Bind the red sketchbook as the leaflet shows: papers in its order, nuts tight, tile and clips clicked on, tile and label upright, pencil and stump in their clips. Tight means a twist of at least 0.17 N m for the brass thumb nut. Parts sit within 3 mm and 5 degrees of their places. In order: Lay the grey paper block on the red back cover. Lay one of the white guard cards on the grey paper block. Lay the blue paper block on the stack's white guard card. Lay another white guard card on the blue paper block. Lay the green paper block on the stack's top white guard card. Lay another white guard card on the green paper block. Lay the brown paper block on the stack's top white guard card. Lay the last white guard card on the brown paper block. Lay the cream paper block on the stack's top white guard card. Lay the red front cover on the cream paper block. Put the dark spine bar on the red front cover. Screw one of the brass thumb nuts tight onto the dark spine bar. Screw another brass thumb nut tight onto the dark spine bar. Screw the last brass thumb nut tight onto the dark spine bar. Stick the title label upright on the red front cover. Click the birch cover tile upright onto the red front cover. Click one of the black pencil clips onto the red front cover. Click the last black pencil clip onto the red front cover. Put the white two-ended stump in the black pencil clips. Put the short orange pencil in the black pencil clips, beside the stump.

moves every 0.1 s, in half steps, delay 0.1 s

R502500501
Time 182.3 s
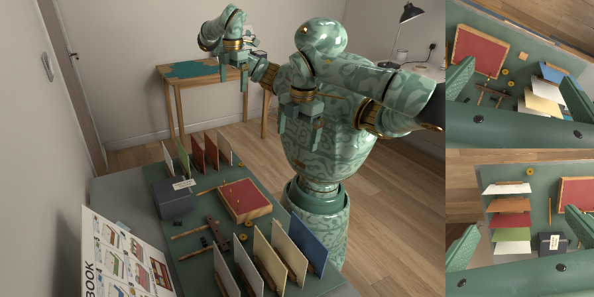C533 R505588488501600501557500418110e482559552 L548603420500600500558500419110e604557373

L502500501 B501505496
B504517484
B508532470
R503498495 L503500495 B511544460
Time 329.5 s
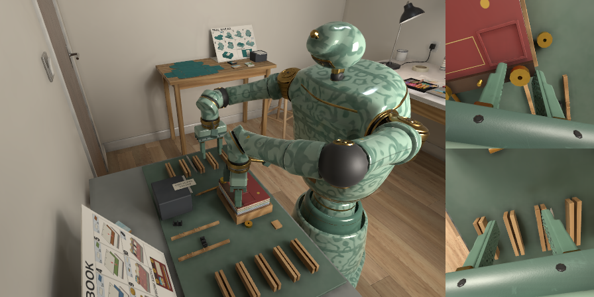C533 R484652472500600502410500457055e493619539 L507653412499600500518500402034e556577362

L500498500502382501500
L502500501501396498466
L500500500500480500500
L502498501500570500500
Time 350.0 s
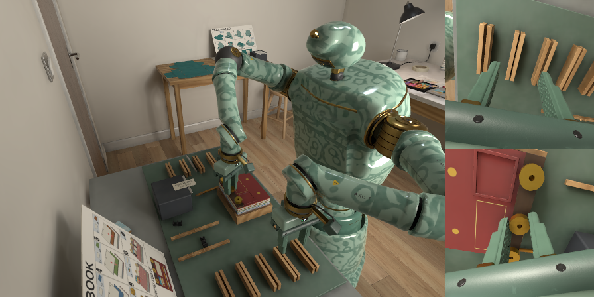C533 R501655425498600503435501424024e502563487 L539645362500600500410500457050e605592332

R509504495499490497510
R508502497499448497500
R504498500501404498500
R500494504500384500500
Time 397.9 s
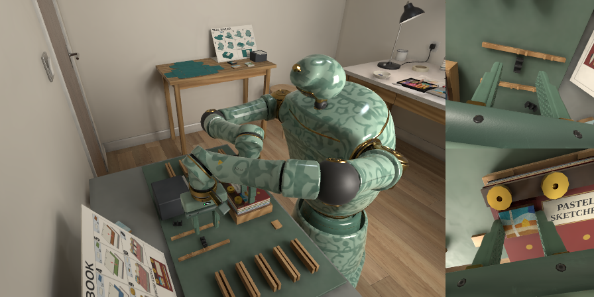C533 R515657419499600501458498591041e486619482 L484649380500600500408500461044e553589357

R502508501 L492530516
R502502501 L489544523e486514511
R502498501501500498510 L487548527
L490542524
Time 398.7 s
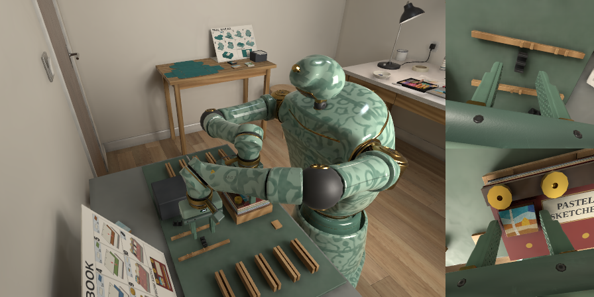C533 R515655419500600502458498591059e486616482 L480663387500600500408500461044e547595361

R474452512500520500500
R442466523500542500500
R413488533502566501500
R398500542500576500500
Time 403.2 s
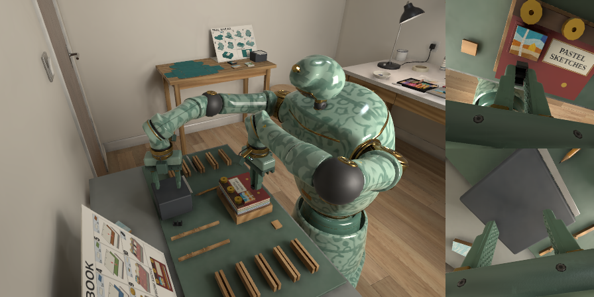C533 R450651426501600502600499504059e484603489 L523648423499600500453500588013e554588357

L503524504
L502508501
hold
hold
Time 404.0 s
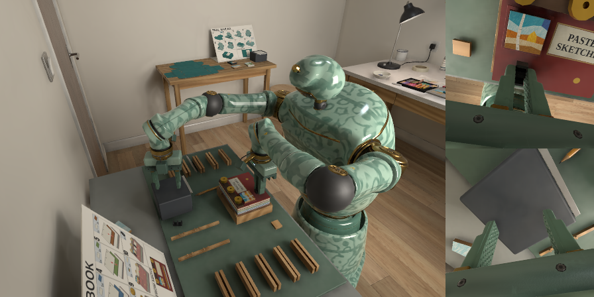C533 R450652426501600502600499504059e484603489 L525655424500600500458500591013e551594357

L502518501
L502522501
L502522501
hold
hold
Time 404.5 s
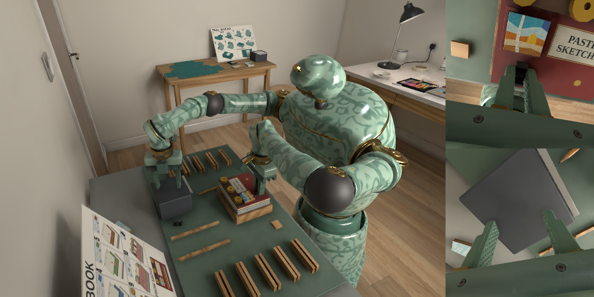C533 R450651426501600502600499504059e484603489 L525655424499600500458499591013e551594357

R503484490 L502516501
R509472478 L502510501
R524478450 L502506501
R537494424 L502500501500500500510
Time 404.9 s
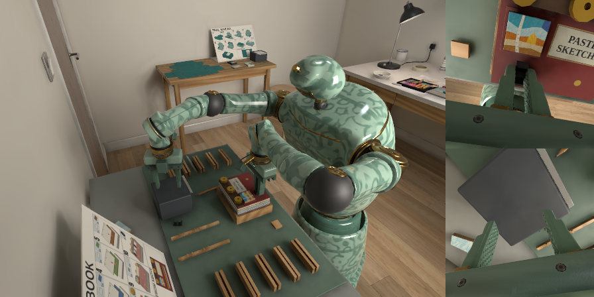C533 R451648423501600502600499503059e486602486 L525655424499600500458500591013e551594357

R541512415
R538528427 L502498501
R522552455 L502486501
R506570483 L502476496500496500527
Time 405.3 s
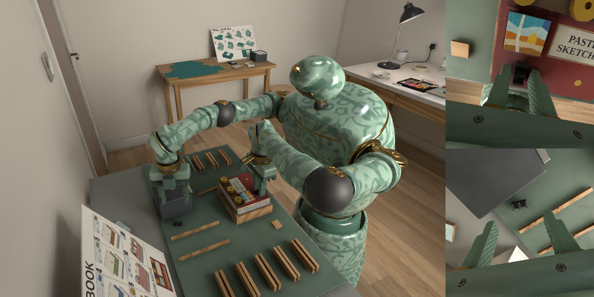C533 R459652407501600502600499504059e495604469 L525655424500600500458500591023e551594357

R496564498 L500474482500476500500
R497544501 L502476463500452500500
R502520501 L504484446500432500500
R502506501 L504492437500420500500
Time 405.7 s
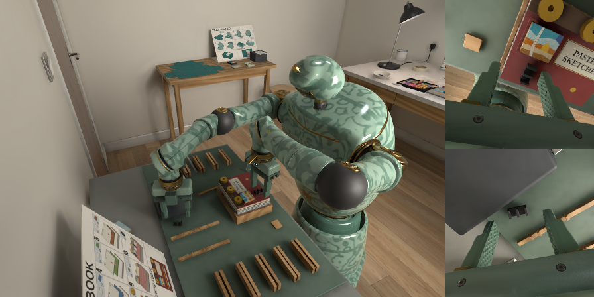C533 R459664406501600502600499504059e495611468 L525650417499600500432499573050e558588352

L503496435500414500500
L503494435500414500500
L502490432500414500500
L503488435500416500500
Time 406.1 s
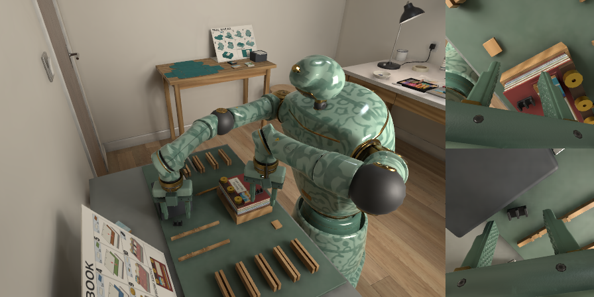C533 R459664406500600502600500504059e494612468 L525649402499600501401499516050e571584345

L503486439501420498500
L503484448499432497500
L501484461498450499500
L501488474498466499500
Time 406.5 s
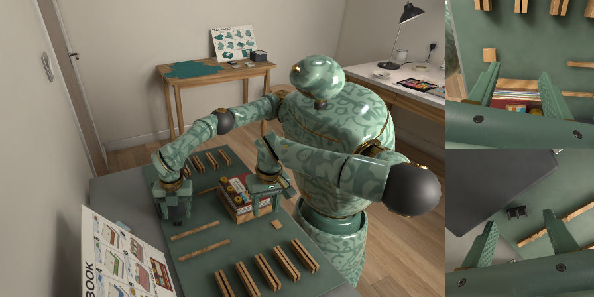C533 R459664406500600502600500504059e494612468 L526646391500600501405500469050e578581343

L503494486500482500500
hold
hold
hold
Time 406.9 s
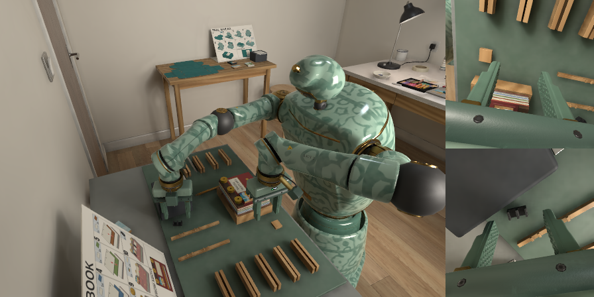C533 R459664406500600502600500504059e495612468 L526645389499600501409500458050e581580342

hold
R498516499500500500482
R496534498
R497542496500502500500
R496538498500502500500 L500498500
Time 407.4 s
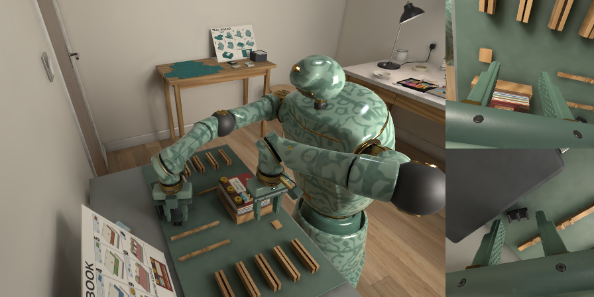C533 R459669405501600502600499504041e495615467 L526645389499600501409500458050e581580342

R498522499
R500506500500500500460
hold
hold
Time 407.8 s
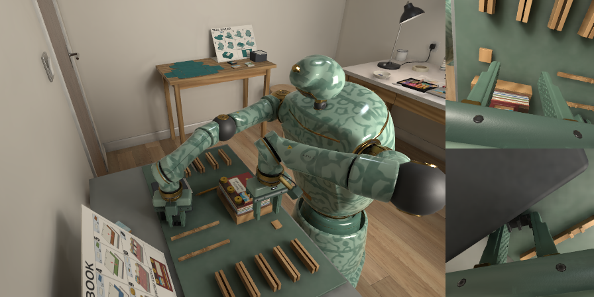C533 R458673405501600502600499503028e496617466 L526645389499600501409500459050e581580342

hold
R504498502
R514482509500498500500e477480529
R527460518500494500500
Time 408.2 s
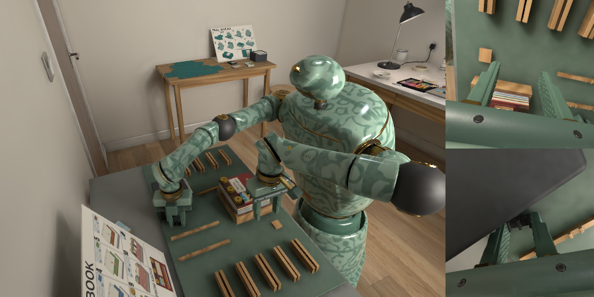C533 R459673405501600502600499503028e496617466 L526645389499600501409500459050e581580342

R543434530498492499500
R558418537499490497500
R564410542501488498500
R571412546501486498500
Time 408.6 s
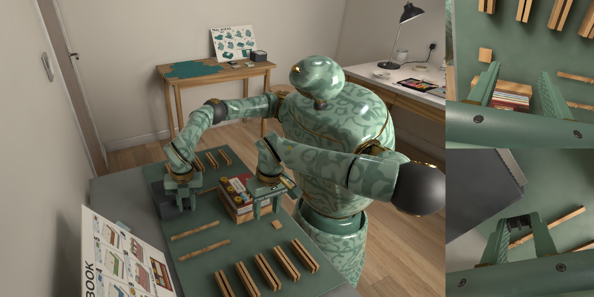C533 R468659411500600501600500510028e488607480 L526645389499600501409500459050e581580342

R584436552501484498500
R596464560503482499500
R602484565504480497500
R603494568502480496500
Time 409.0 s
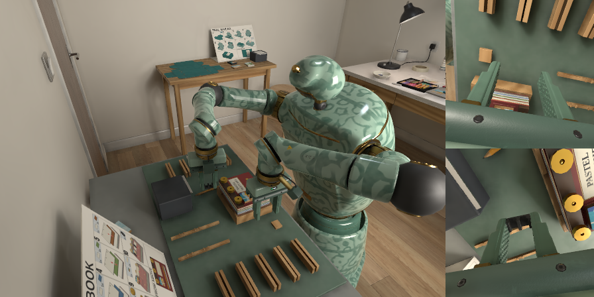C533 R486648423499600501598501522028e485596493 L526645389499600501409500459050e581580342

R598506563501482498500
R591518560501482498500
R583526554504484497500
R575528547503486499500
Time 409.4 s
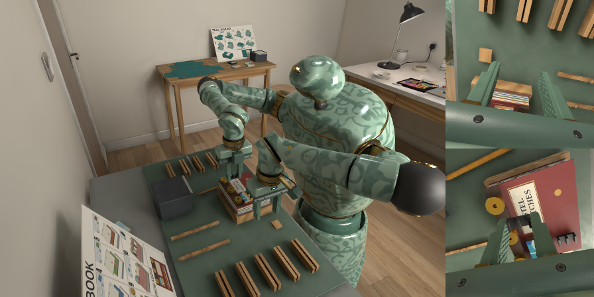C533 R506650436500600501594500535028e483594503 L526645389499600501409500459050e581580342

R558522537501488498500
R542514527501490498500
R522508515
hold
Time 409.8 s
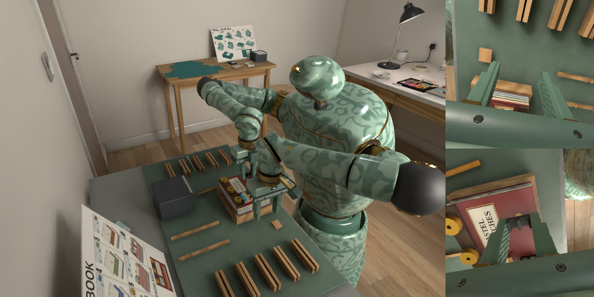C533 R517654442500600502591499542028e483594505 L526645389499600501409500459050e581580342

hold
hold
R497504501
R496510500
R496514500
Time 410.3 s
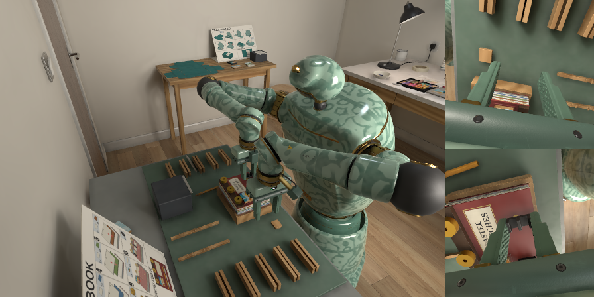C533 R517655443500600502591499542028e482595505 L526645389499600501409500459050e581580342

R498514499
R500514500
R502516501
hold
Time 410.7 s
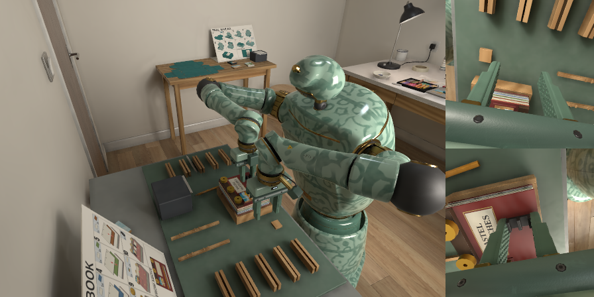C533 R516657442500600502591499542028e482596505 L526645389499600501409500459050e581580342

hold
R501508503
R501502503
R503496504
R503492504500500500510
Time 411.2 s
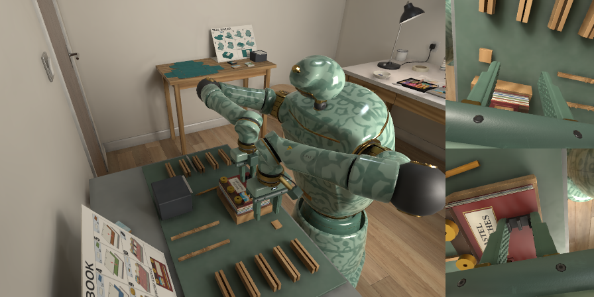C533 R516657442500600502591499542028e482596505 L526645389499600501409500459050e581580342

R502494501500500500509
hold
hold
R502498501
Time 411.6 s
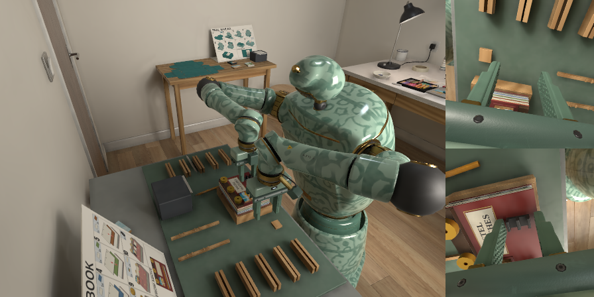C533 R517656442500600502591499542037e482596505 L526645389499600501409500459050e581580342

R502496501
hold
hold
R500498500500500500463
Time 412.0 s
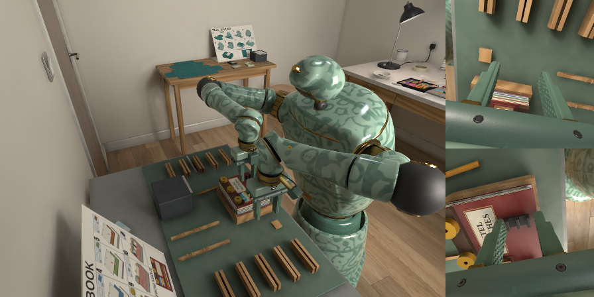C533 R517656442500600502591499542037e482595506 L526645389499600501409500459050e581580342

hold
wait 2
R502500501
R502506501
R502512501
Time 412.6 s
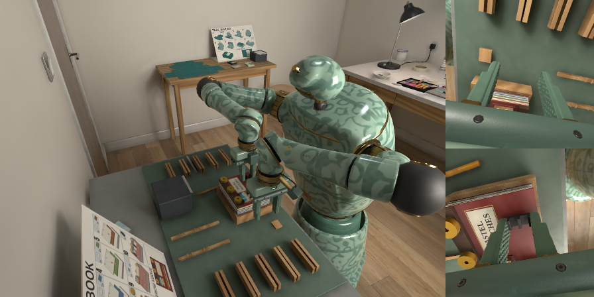C533 R516656442500600502591499542028e482595505 L526645389499600501409500459050e581580342

R501518503
R501524503
hold
hold
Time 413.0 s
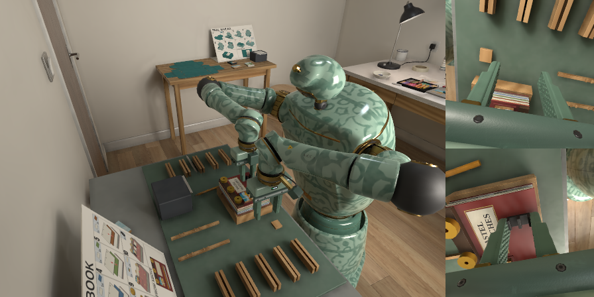C533 R516656442500600501591500542028e482596506 L526645389499600501409500459050e581580342

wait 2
R501516503
R501510503
R503504504
R503498504501500498510
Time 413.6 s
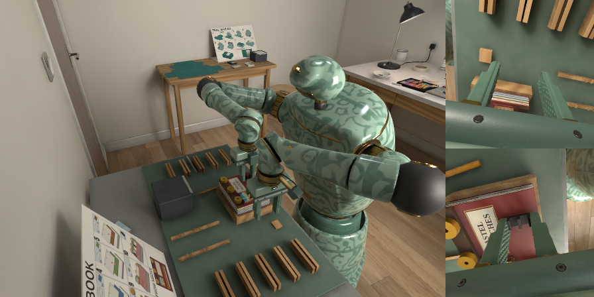C533 R516656442500600502591499542028e482596506 L526645389499600501409500459050e581580342

hold
hold
R504498502502500501500
hold
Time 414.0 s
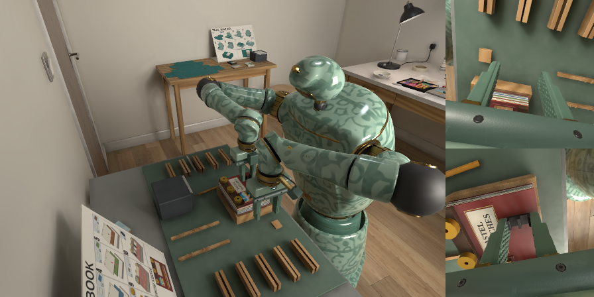C533 R516656442500600502591499542028e482595505 L526645389499600501409500459050e581580342

hold
R499496502
R500488500
R498476504
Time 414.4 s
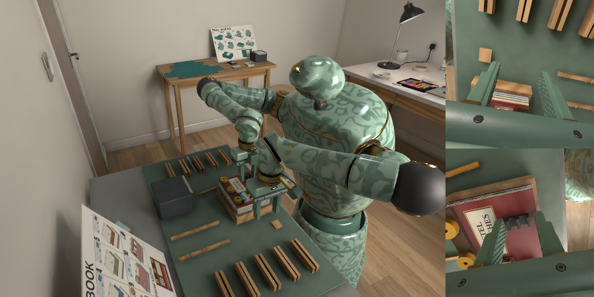C533 R517656443500600503591499542038e482595505 L526645389499600501409500459050e581580342

R482466518
R463460535
R443464553
R428472565
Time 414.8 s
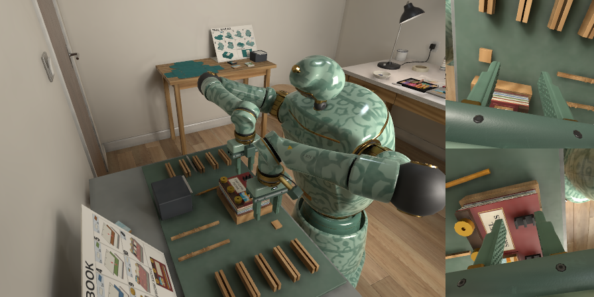C533 R511648448501600502591499542038e483591517 L526645389499600501409500459050e581580342

R423486572499500502500
R420498574
R419502576
R420502577
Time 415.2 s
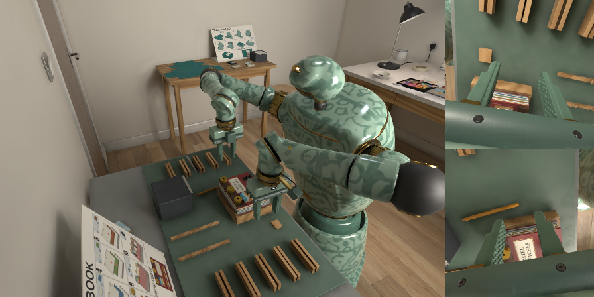C533 R496646461501600501591499542038e484595532 L526645389499600501409500459050e581580342

R420502577502498501500
R420502577
R420504577
R421510575
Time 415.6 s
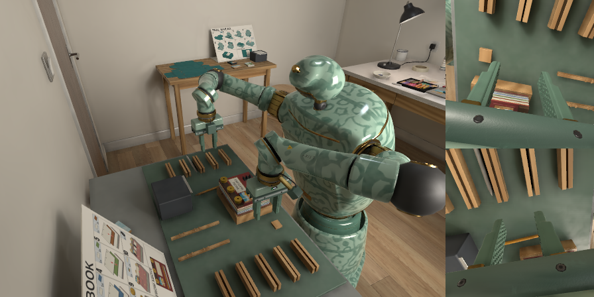C533 R477646480501600501590498543038e489602552 L526645389499600501409500459050e581580342

R428528565
R438548554
R450564543
R463568531
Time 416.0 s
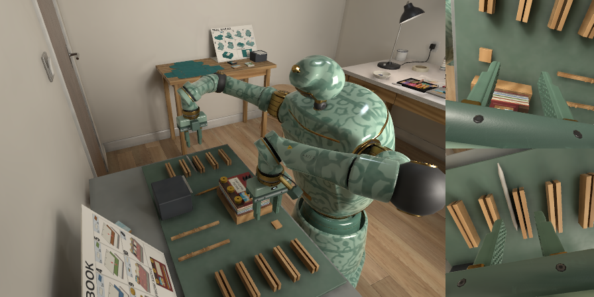C533 R463654493502600502590497543038e492610558 L526645389499600501409500459050e581580342

R476556522
R484540515499500502500
R492520507
hold
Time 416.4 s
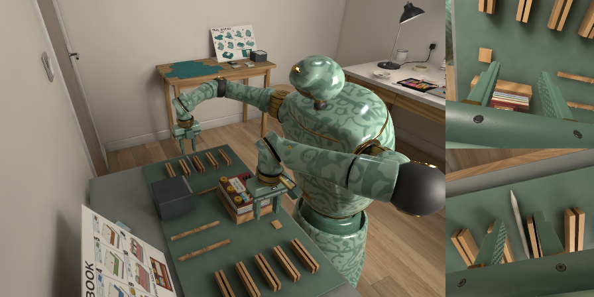C533 R458665497502600502590498543038e492614560 L526645389499600501409500459050e581580342

hold
hold
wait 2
R500514500499500502482
R498528499
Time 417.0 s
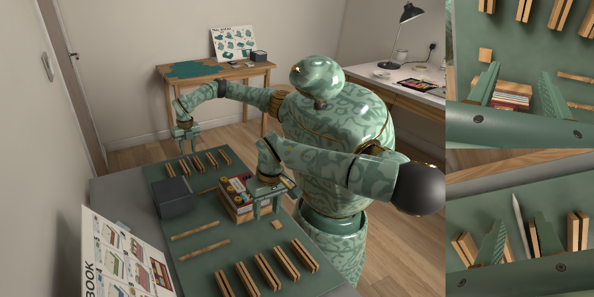C533 R458665497501600502590498544038e492615560 L526645389499600501409500459050e581580342

R497532501
R498528499
R500520500
R502510501
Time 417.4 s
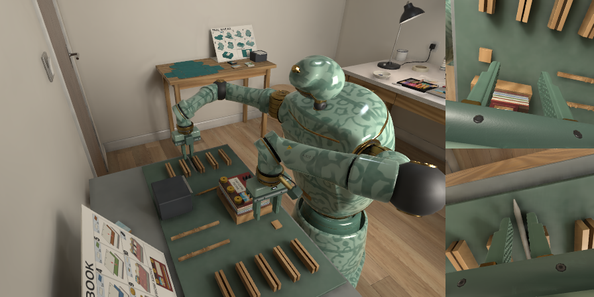C533 R457672497501600501590499544020e492617560 L526645389499600501409500459050e581580342

R502506501
R500506500
hold
hold
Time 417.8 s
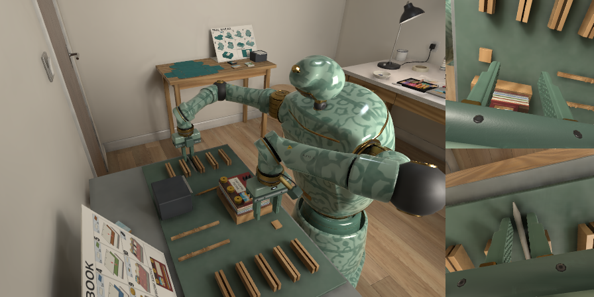C533 R457674497501600501590499544020e492618560 L526645389499600501409500459050e581580342

hold
R500500500
R500496500
hold
R502498501501500503480
R502498501
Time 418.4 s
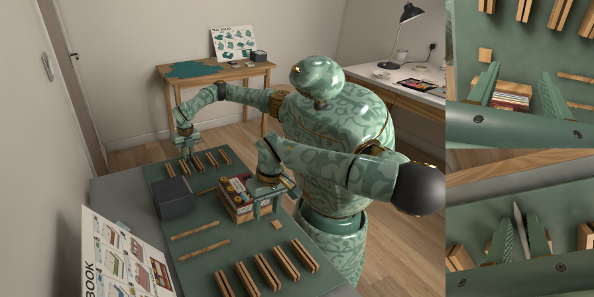C533 R457673497501600501590499544020e492618560 L526645389499600501409500459050e581580342

hold
hold
R502496501
R507476495
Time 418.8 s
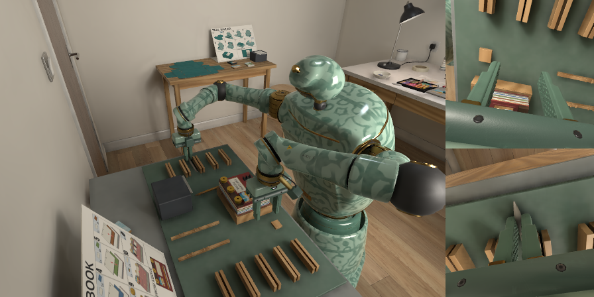C533 R457673497500600502590499544007e492618560 L526645389499600501409500459050e581580342

R514450489
R524422483
R532404475501500498500
R547404463
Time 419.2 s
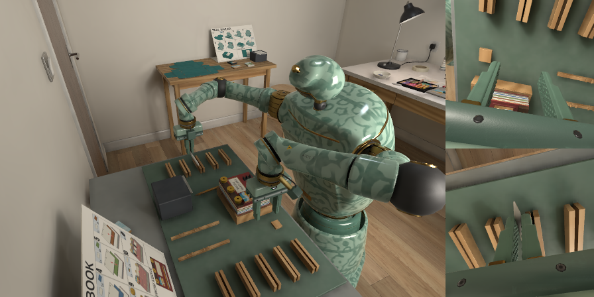C533 R460661494499600502590500543007e492614560 L526645389499600501409500459050e581580342

R560414449503500499500
R575442436504500500500
R588470425504502500500
R592490420
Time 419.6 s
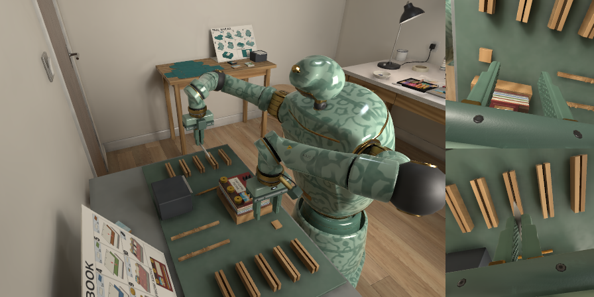C533 R474645482498600504590500543007e489603553 L526645389499600501409500459050e581580342

R593496418503500499500
R593500418503500499500
R593500418503500499500
R595500419503500499500
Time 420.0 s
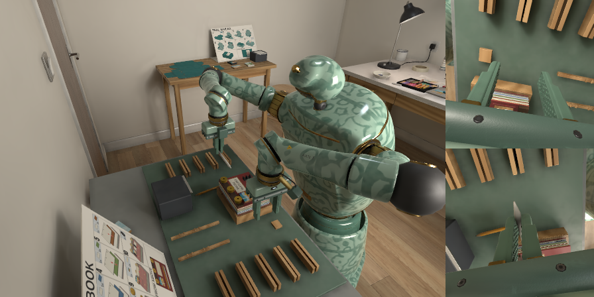C533 R496644462497600507591499542007e484592530 L526645389500600501409500459050e581580342

R593504423
R586518428501500498500
R574532438
R556534454500500500500
